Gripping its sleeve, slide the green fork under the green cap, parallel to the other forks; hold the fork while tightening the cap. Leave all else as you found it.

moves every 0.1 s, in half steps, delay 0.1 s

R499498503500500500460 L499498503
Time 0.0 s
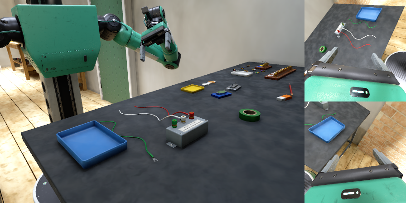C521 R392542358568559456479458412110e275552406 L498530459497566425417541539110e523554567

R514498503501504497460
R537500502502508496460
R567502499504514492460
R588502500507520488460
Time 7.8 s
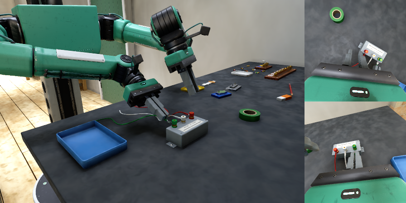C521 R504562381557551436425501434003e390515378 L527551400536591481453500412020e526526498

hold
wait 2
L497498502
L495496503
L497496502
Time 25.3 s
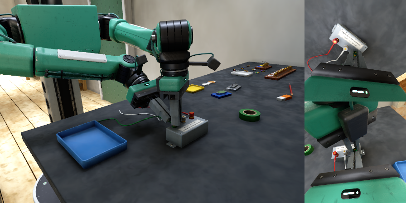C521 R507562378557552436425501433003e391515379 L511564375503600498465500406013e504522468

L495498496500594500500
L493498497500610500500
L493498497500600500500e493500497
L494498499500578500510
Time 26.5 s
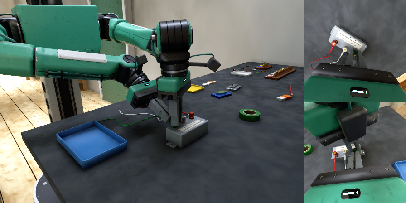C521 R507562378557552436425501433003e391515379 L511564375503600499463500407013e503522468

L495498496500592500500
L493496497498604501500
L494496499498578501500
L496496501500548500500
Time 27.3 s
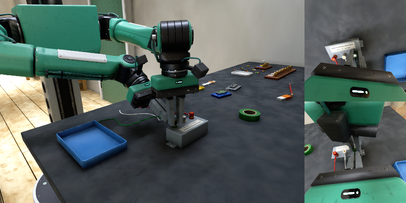C521 R507562378557552437425501433003e391515379 L510564374501600497405500470013e505520469

L498496501498482501504e491508494
L501498502498438501500
L504500507500406500500
L503500508502392499500
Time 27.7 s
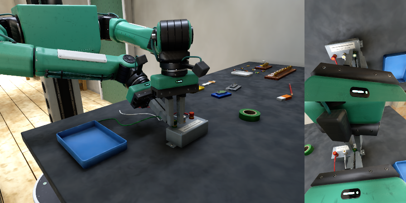C521 R507562378557552437425501433003e391515379 L510564374502600496415499448017e504521469

L503498508500396500500
L502498506500422500492
L501498504500484500500
L497498499500550500500
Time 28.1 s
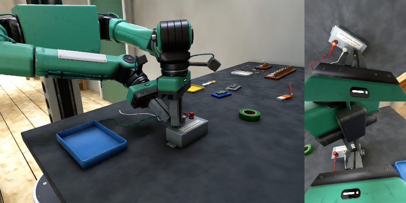C521 R507562378557552437425501433003e391515379 L511564375503600498462499408013e504522468

L493498497500592500500
L493498497500610500500
L492498498500602500500
L493498500500580500510
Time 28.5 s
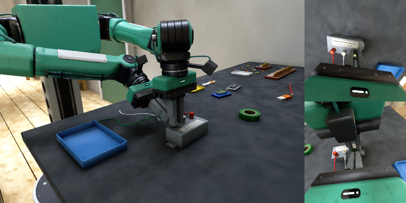C521 R507562378557552436425501433003e391515379 L510564374501600497413500451013e504520469

L497498502500516500504e491506494
L501498502500448500500
L503498505499408498500
L503498508499392498500
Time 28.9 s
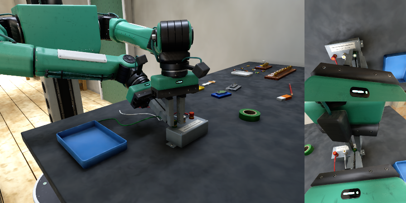C521 R507562378557552437425501433003e391515379 L510564374501600497415500447017e504521468

L503498508500398500500
L501498504500420500490
L499498503500484500500
L497498499500552500500
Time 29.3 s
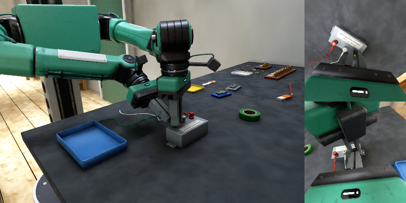C521 R507562378557552436425501433003e391515379 L511564375503600499462500407013e503522468

L495498496500592500500
L493498497500608500500
L493498497500604500500
L493498500500584500500
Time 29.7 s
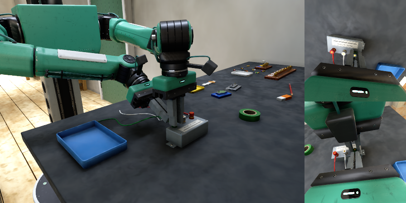C521 R507562378557552437425501433003e391515379 L510564374502600497413500451013e504520469

L496498501500550500500
hold
hold
hold
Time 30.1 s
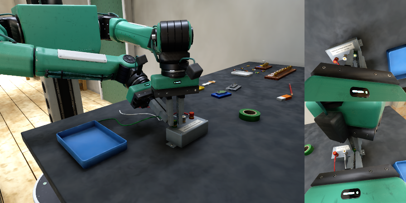C521 R507562378557552437425501433003e391515379 L510564374501600497402500480013e505519469

L499498503498464501510e493510493
L502498503498428501504
L503498505499404498500
L502498506502390499500
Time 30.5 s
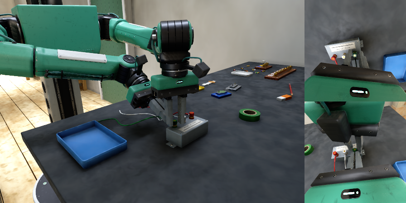C521 R507562378557552437425501433003e391515379 L511564374501600497415499447017e504521469

L500498507500398500500
L502498506500422500490
L501498504500486500500
L497498499500552500500
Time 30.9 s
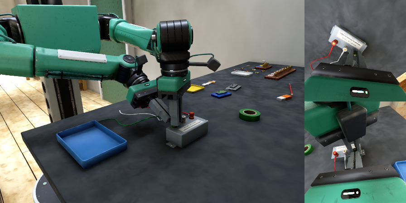C521 R507562378557552437425501433003e391515379 L511564375503600499463500407013e504522468

L495498496500592500500
L493498497500608500500
L493498497499604498500e496498498
L494498499500582500510
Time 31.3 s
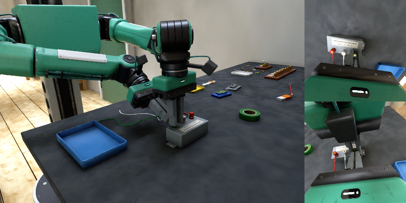C521 R507562378557552437425501433003e391515379 L510564374501600497413500451013e504520469

L496498501500538500504
L498498501499496498500
L499498503497476499500
L499496503498472501500
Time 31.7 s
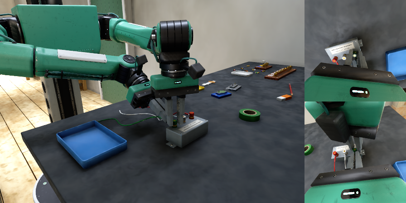C521 R507562378557552437425501433003e391515379 L510564374501600497405500470017e505520469

L499498503500470500500
L499498503500466500500
L501498504500434500500
L503498508500404500500
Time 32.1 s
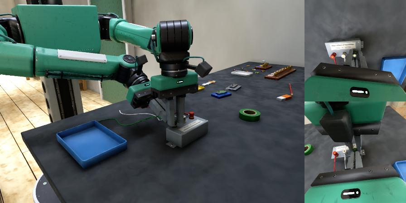C521 R507562378557552437425501433003e391515379 L510564374502600497416499445017e504521469

L503498508500400500500
L502498506500422500490
L498498501500486500500
L496498498500552500500
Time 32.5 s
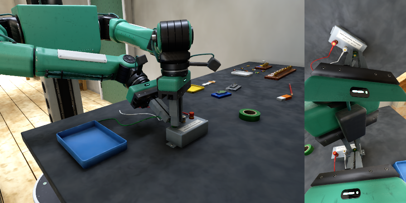C521 R507562378557552437425501433003e391515379 L511564375503600498463499407013e504522469

L493498497500592500500e494498494
L493498497500604500500
L494498499500580500500
L496498501500548500500
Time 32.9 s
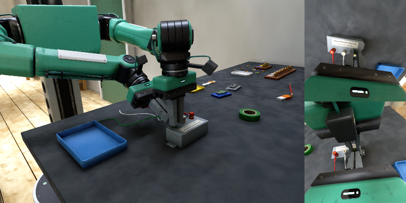C521 R507562378557552436425501433003e391515379 L511564374501600497415499448013e504521469

L496498501500530500500
L496498501500526500500
L496498501500528500500
L497498502500520500510
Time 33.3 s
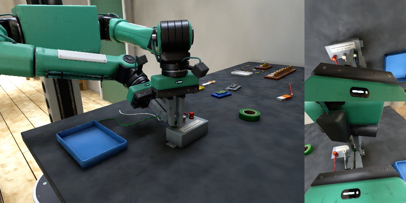C521 R507562378557552436425501433003e391515379 L510564374501600497405500468013e504520469

L498498501499480498504
L502498503499436498500
L503496505500406500500
L503498508500392500500
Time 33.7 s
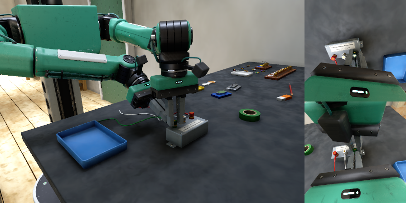C521 R507562378557552437425501433003e391515379 L511564374502600497415500447017e504521469

L500498507500398500500
L502498506500422500490e487510492
L499498503500486500500
L497498499500550500500
